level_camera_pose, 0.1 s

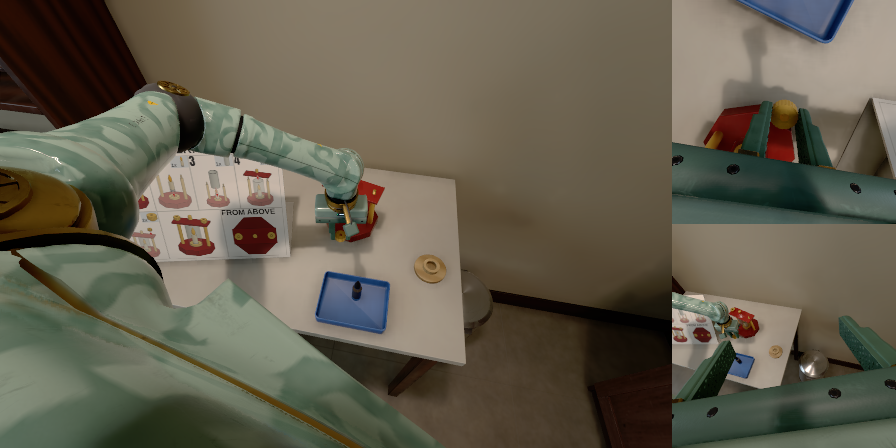R 366 39 81, -11 50 86, 97 -11 20, 110. L 11 601 418, 0 100 0, -100 0 2, 26. Base. Head 37 53. Camera 1487, 0 80 60, 100 0 0
R592510270489550586597489520110 L503650354500600500400500502026 B500500500 E500500

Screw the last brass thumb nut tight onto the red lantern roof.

L507639358500600500401500488000
